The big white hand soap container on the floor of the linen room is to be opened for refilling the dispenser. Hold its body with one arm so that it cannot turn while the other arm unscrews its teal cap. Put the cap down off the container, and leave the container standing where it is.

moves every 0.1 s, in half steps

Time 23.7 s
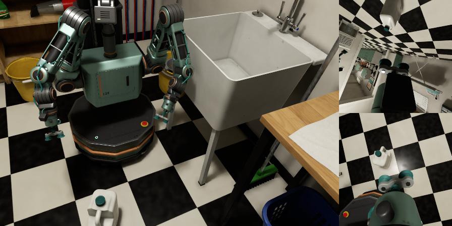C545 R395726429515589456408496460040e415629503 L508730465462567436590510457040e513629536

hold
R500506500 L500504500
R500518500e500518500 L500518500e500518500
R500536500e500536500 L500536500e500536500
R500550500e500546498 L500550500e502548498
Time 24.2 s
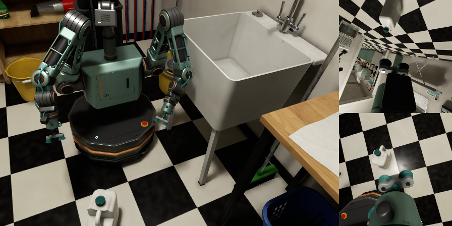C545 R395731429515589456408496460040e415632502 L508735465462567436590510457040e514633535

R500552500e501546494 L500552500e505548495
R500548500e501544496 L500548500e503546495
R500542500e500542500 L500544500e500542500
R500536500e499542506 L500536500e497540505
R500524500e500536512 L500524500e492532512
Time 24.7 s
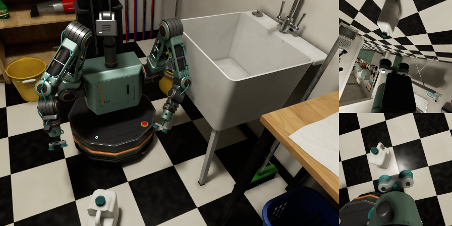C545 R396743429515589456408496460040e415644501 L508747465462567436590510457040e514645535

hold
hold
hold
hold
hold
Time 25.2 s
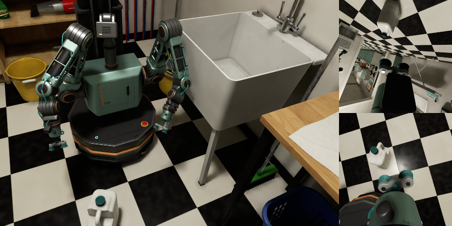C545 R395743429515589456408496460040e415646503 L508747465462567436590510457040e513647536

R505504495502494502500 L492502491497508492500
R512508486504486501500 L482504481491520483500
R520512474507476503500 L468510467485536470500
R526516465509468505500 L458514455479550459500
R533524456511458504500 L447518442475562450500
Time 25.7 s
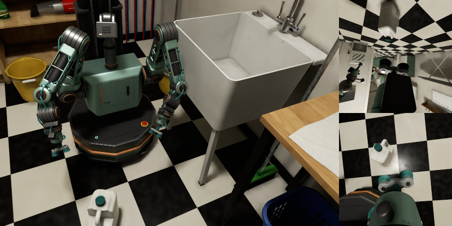C545 R400746423520591465418496443040e413647495 L501749457460569439573483433040e509648529

R536532451511454502500 L442522437470570444500
R536534449510450500500 L438526434466574443500e463528441
R534536449510450498500 L440530433466576443500e491530449
R532538450508450497500 L442532435466576445500e506530452
R530540452505450495500 L442532435464576447500e508534450
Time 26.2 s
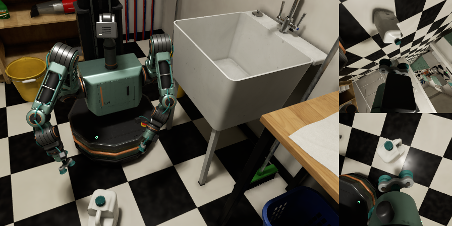C545 R409755410532593485452502413040e407653473 L485757440456572446498439421040e503655515

R530544452505450493500 L440536435463576448500e509540446
R529544454505450493500 L442538437461578448500e513544445
R529546456505450491500 L445540439461578450500e515548445
R529548456504450487500 L445542439461580452500e512556443
R529550458504452485500 L445544439461580452500e509560444
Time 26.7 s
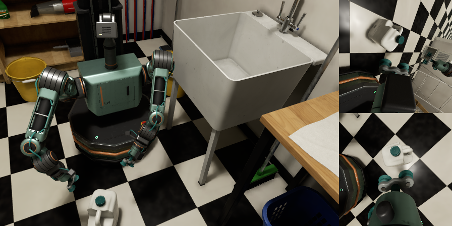C545 R417768398542590506496509400040e400666451 L469768424452574453428436473040e505668500

R528552461501452484500 L445546441460580454500e507566444
R528552465501452482500 L445548442458580457500e505570446
R529556469501454482500 L445552442456580457500e505576446
R530556474501456480500 L448552446456578459500e504580451
R531554480500458478500 L453550451459574462500e500580455
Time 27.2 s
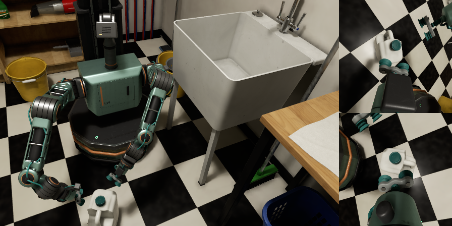C545 R424782389549583527539507408040e393688433 L455781409449576459419472551040e506687486

R527548489499464480500 L458548459464566468500e494574465
R522538498499470482500 L466540467469556473500e487562472
R517526503500480486500 L476530480477540482500e489544482
R511518504499488492500 L486520488486526488500e498530488
R507506503499494496500 L493508495493512495500
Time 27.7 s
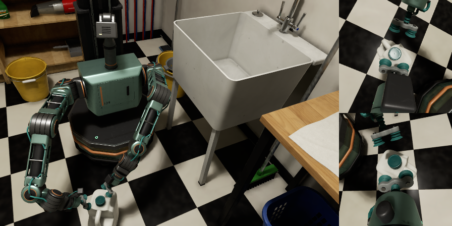C545 R429790389552577537557500418040e390704426 L448789403447577464443499582040e504701480

R502502502 L498502498
hold
hold
R516510507 L505516505
R529522515 L508532509
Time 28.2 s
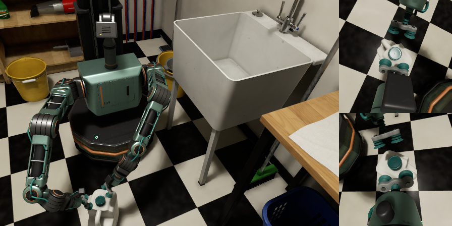C545 R431791390553576537558500418040e390705426 L449792403447577463443500582040e505703479

R532528519 L500538502
R523528516 L488532492e496534490
R521530515 L482530487e496542489
R521530515 L479530485e492542489
R521528515 L479530485e486538492
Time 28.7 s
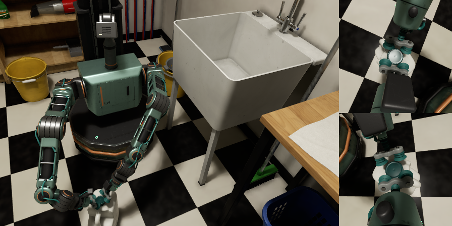C545 R437799394553576537558500418040e397708426 L445800401447577464443499582040e504712477

R518528513 L482528487e484538491
R514524510 L486522490e491532493
R509518507 L489516494e497524496
R507514505500500500500 L491516495e500520498
L493516497
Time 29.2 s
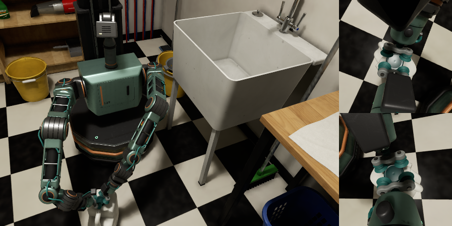C545 R439802395553577536557499418040e399710426 L443803399447576463442500582040e503717476

R505512505
hold
R505512505
R509518507 L491522495
R512524510 L488526492500500500500
R514526510502494500500 L488528492500496500500
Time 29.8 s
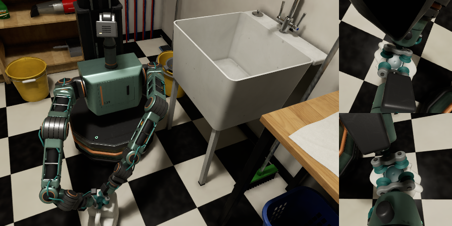C545 R440802395553577536557499418040e400710426 L443803399448576462442501581040e502718475

R514528512502486500500 L489532494502490500500
R514528510502480502500 L487532496502480502500e493520497
R514528510504474501500 L487532498502474502500e497522496
R514526510504468499500 L488532500502470502500e495520497
R516526507504464499500 L486530500502468502500
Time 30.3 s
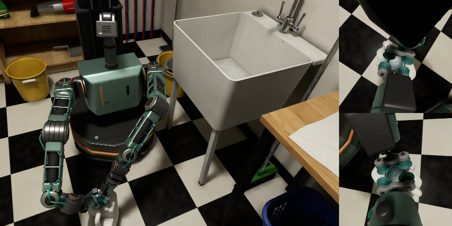C545 R439802396544577546573499431040e400715425 L443803398457576451426502567040e503717476

R516528507502462500500 L486530500502468502500e487522496
R516528507502462500500 L484528501502468502500e489528496
R516528507504462499500 L484526501502466502500e487530496
R516528509504464501500e499556496 L484526503502466502500e485532495
R514530512504464501500 L484526503502466502500e481536495
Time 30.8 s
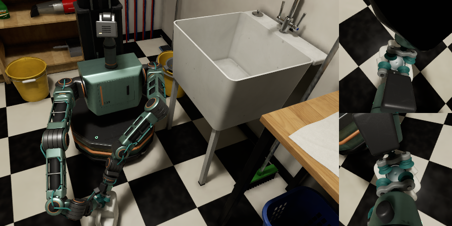C545 R440802395528578556590499456040e398726423 L443803398473576441410501543040e503720475

R516528511504464501500 L484526503502464502500e477540496
R514528512504464501500 L482526501500466502500e469536495
R515528514504466501500 L482526501500468502500e461530495
R515530514506468501500 L482526499500472502500e459526497
R515530514506472501500 L482526499502476500500e461532499
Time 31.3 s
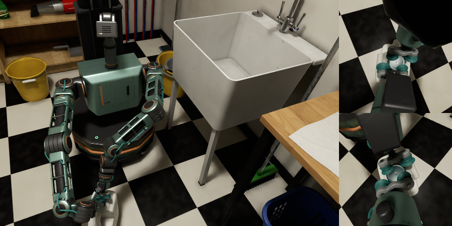C545 R440801394512578562598499482040e399733423 L442803399488576436401500517040e499724475

R515530514506482501500 L485528496502484500500
R515530516504490501500
hold
hold
R517530515 L485528495
R519530515506494501500 L483528493500498500500
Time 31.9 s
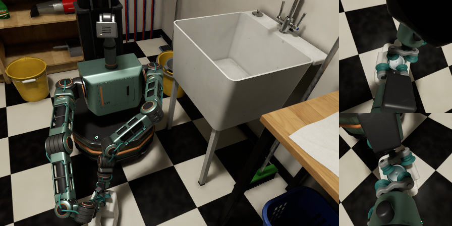C545 R440801394510578562599499486040e400735424 L442803399492576436401500512040e498726475

R520530513504492501500 L480528491500494500500
R523528514504490501500 L478530492502492500500e469534499
R521530515505488503500 L476530492502492500500e467534498
R519528515505486503500 L476530492502490500500e465538500
R517528513504486501500 L472530491500488500500e466554502
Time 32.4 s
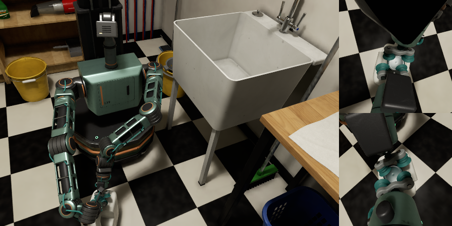C545 R442801394505578563600499493040e402737424 L442803399496576435400500506040e496729475

R515528514504484501500 L470530493500488500500e468566503
R510526512505484503500 L474530492502486500500e468572505
R512526512504484501500 L478532492502486500500e469572507
R513524514504484499500 L483532493502486500500e469574511
R513524514502484500500 L488528492500486500500e473558511
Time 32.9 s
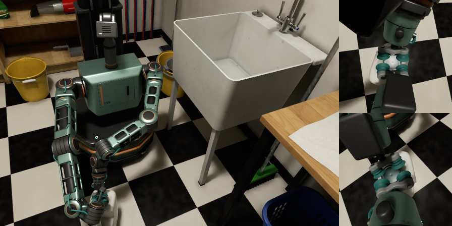C545 R443802395497577563600499506040e405739425 L439803399503576435400500495040e494744476

R513524514502488502500e519502505 L488528492500488500500e473548511
R510524512502490502500e517498505 L490526492500492500500e477542510
R510524512 L490526492502494500500e479528508
hold
L490526490
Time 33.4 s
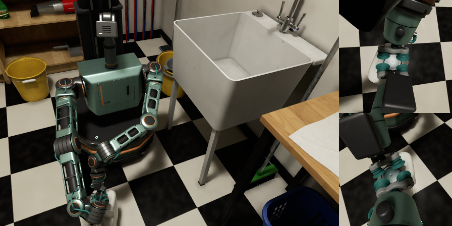C545 R443802395493577563599499512040e407738425 L439803399508576436401500488040e492751477

hold
hold
R507516507 L493518497
R506506501 L495508507
R502492489502500502500e506484499 L497492519502502500500
R498478476500506502500e502474498 L501478528500508500500
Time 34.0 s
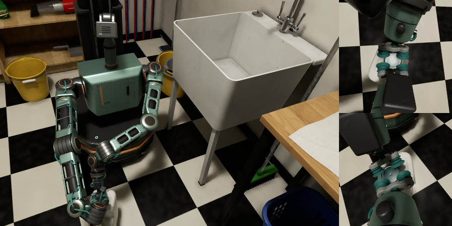C545 R443801394493577564599499512040e407736425 L439802401507577436401500488040e493751477

R490478477500524502500e481466493 L511478527500524498500
R483482483500546500500 L517484515500544498500
R479490494500570500500 L521492504500570500500
R478494500500590500500 L524496498500590500500e612486515
R477498506500598500500 L523496494500600500500e588484515
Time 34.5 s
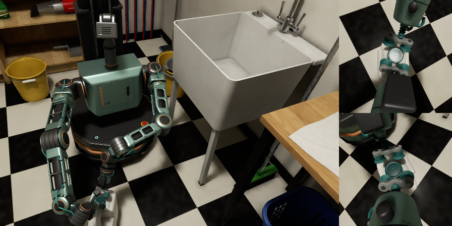C545 R440797391522576560594500465040e395722423 L443799404478577440406500534040e514749478

R477500510500602500500 L522498488500604500500e550480508
R482502513500590500500 L516500485500592500500
R488504514498572500500 L509504484500574502500
R498508513498546500500 L502506487500546502500
R506514509500522500500 L496510490500524500500
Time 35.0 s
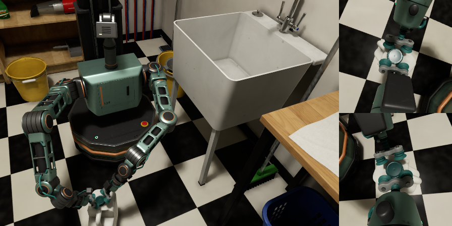C545 R436798394556577531548500413040e384701427 L446799401444577469451500587040e516743477

R514522508500508500500 L486520492
R518526509 L482524489
R517522507 L484522493
R511520506 L489520494
hold
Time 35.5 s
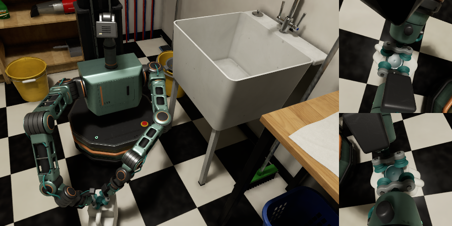C545 R439801396557577528545500411040e385703427 L443803399443577471455501589040e510743476

hold
hold
hold
R511518504 L489520498
R515522505 L485524496
R516524501502496500500 L484526501502498502500
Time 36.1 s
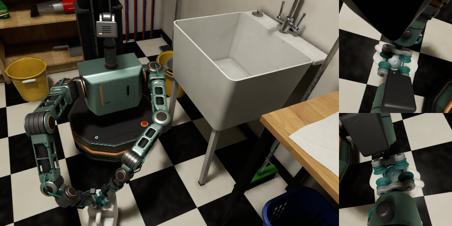C545 R439802396557577528545499411040e386704426 L443803398443577470454501589040e509743476

R518524499502494500500 L483526505502496502500
R519524495502492500500 L479528508502494500500
R523526492502490502500 L474528513502492500500
R525528494502486502500 L470528513502490500500
R529530491502484500500 L468530514502488500500
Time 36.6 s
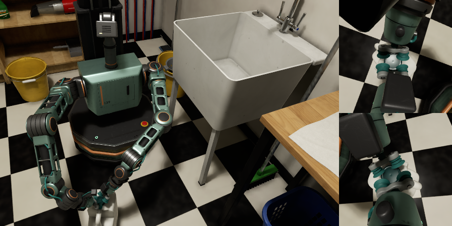C545 R440802394555577532552499415040e387706426 L442803400445576466447501585040e512745477

R529530493504480499500 L469532511502482500500e497532507
R529530493504476501500 L469532511502478502500
R530530497502472502500 L468530512502476502500
R530528499502472502500 L468530512502476502500
R531528501502472502500 L467530510502476502500e485532505
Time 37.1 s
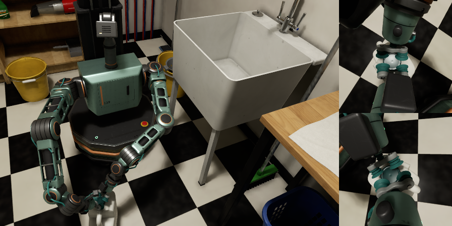C545 R441802393547577543569499428040e390712424 L441803400454576454430501571040e514748478

R500508498502502500500 L500508498502502500500
R500508498502508500500
hold
L498510498500500500500
R504510501
R502510502
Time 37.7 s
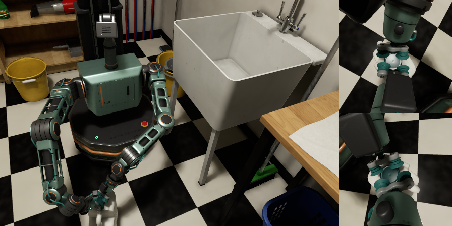C545 R441802393548577543568499427040e390711424 L442803399453577456432500573040e514749478

R505516503 L494514499
R509522505 L489520498
R514526502502498502500 L486526498500498500500
R518530501502496502500 L482530501500496500500
R520532501502492502500 L478532504502494500500
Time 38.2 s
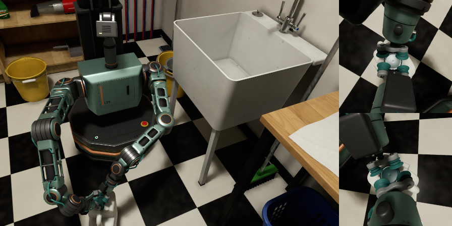C545 R441802393547577543569498428040e391712424 L442803399454576454430501572040e514749478

R522532500502488502500 L474532502502490500500
R522532500504482499500 L474530502502484500500
R523532502504480499500 L474530500502480500500
R523532502504478501500 L475530498502478498500
R523532504504478501500 L477530498500478498500
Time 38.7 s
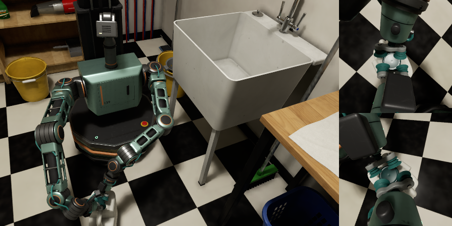C545 R442802393538578550581498442040e393717424 L441803400462576448419499558040e513751479

R500510498502506500500 L502510498502506500500
hold
hold
hold
L498510498
R502512502502498502500 L498510498500498498500
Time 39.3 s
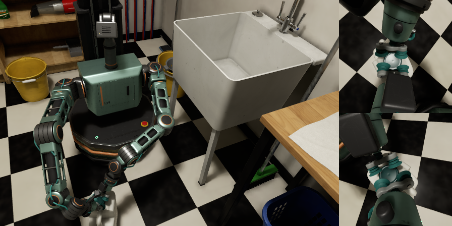C545 R442802392541577549578498438040e393715424 L441803400459576450421498562040e514750478

R501512506504492501500 L495512497500494498500
R501512508507484503500 L495514495497488496500
R500514510505476503500 L497514494497478496500
R501514508502468502500 L497514494500470498500
R501514508502462500500 L497514494500464500500e476518500
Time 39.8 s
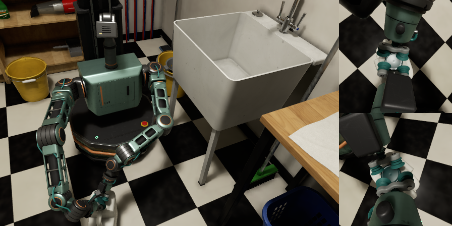C545 R442802393531577556587500451040e395720423 L441803399469576444413501549040e512750478

R501514506502462500500 L497514494500462500500e472520501
R501514506502460500500 L497514496500460500500
R501514506502462502500 L497514496500460500500
R503512506502466502500 L495514497500466502500
R503512506502474500500 L495514497500474500500
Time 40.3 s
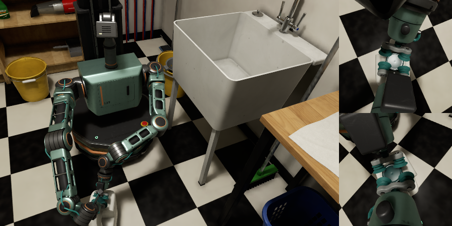C545 R442802393512577563598501481040e401728424 L441803399488576436402500519040e505753478

R501512506502486500500 L497512496500486500500
hold
hold
R500504500 L498506502
R499496492 L500496510
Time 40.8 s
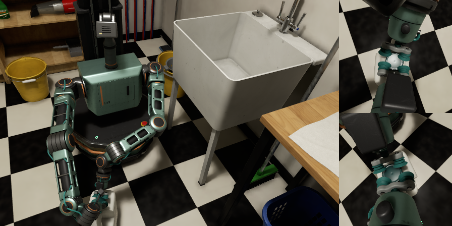C545 R442801393508576564599500487040e402729424 L441803399492576436401500513040e504753478

R497484482 L501484520
R496478476 L503478528500498498500e513504502
R497480480498502502500 L503480532e515510504
R498484488495506505500 L504482536496498501500
R499486494490512512500 L504490548490498502500
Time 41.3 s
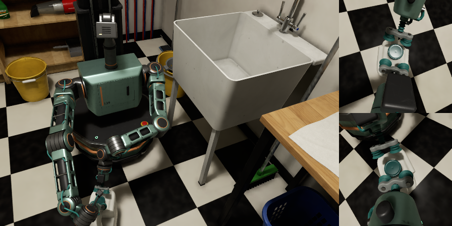C545 R441797389508578562599503484040e401729424 L442798408492575434401500512040e507754478

R500486498485516517500 L504500558486498500500
R499484506479524520500 L502510560480496501500
R498486513475530523500 L500522557476496502500
R497486519474536523500 L496538549472496503500
R496488523470540524500 L493550540468496503500
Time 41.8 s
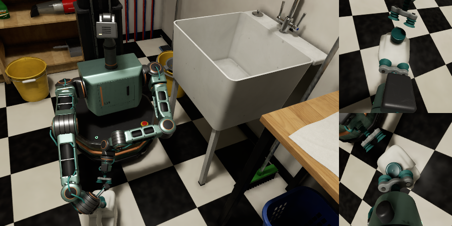C545 R441793392505590544589515457040e410707429 L442804422494560420400501508040e517761482

R494490525467544522500e578408562 L493560530464496502500
R495494527467544520500 L495566519462498503500
R497498527469546518500 L497566507460498503500
R497498527470544515500 L500560498460498503500
R497500521475534510500 L499546496468498502500
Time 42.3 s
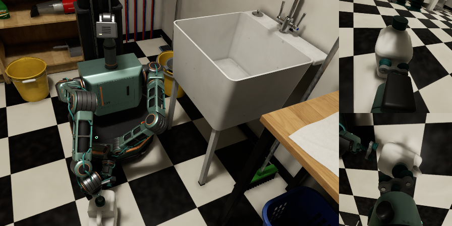C545 R439792399502599516562511422040e427688445 L440819425495528404400501505040e503745476

R498500514483524505500 L499530496478500502500
R500502510487518504500 L495526497486500500500e468528505
R500502510489516504500 L495524497486500500500e490556514
R502504510488516502500e509486517 L497522496488498500500e499580520
R499506508488516502500e500486510 L502516498488500500500e499590529
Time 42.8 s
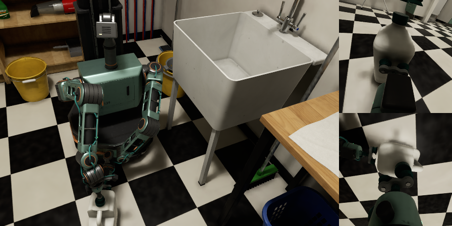C545 R439793401500600503548503412040e432683452 L439825424496515401400500504040e494755478

R499504504492512501500 L504508499488500500500e496572525
R500502502 L504504501e496538515
hold
hold
hold
hold
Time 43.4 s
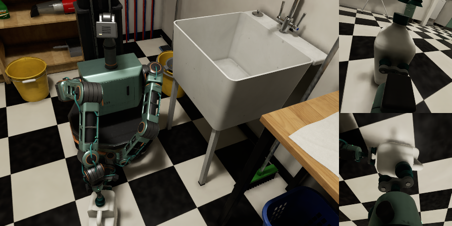C545 R439793402500600501545501410040e432682453 L440826424496511401400501504040e494764481

R496508501500500500460 L501500496500500500460
R492518503 L503500491
R492522503 L502500486
R498522500 L501500482
R500520500 L501500484
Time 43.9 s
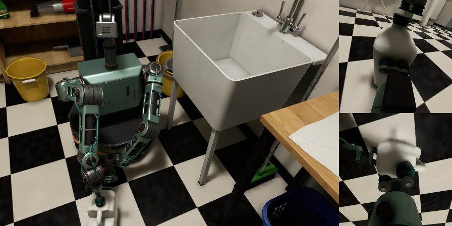C545 R438797402500600501545501410000e432684451 L440826421496511401400501504000e495765482

R500518500 L502500486
R500514500 L501500492
R500510500 L500498490
hold
R500510502
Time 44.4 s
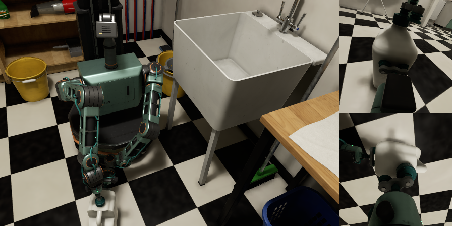C545 R438799402501600499545499410000e433685451 L440826420496510401400501504000e495766482

hold
hold
R498506500505490503500 L501498496
R496504499505476503500 L502498498
R493502497505458503500e492504491
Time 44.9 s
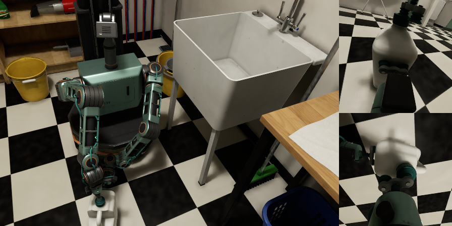C545 R438800402501600498551498414000e433685451 L440826420496510401400501504000e495766482

R491502493505440503500
R490502490505422503500
R490502488505412505500e505516493
R493502485503408506500e503514491
R495502483503404504500
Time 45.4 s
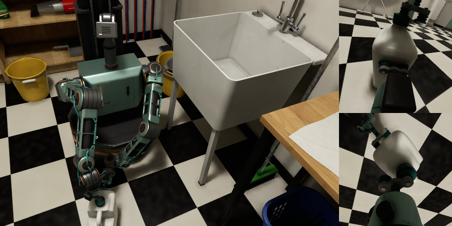C545 R435799398502600500593498464000e432687449 L440826420496510401400501504000e495766482

R499502482501404506500
R501502484501404506500e518522499
R505502485501406506500e512518498
R508502486499404504500
R512502488499404504500
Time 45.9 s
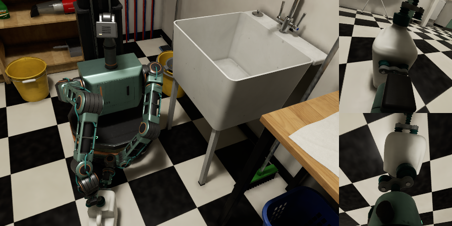C545 R435799393502600501589498546000e433691447 L440826419496510401400501504000e495766482

R514502489497402505500e519518505
R517502493497404505500e519516507
R517502495496402503500e517512505
R520504499496404503500e518508509
R520504501496404501500e516506509
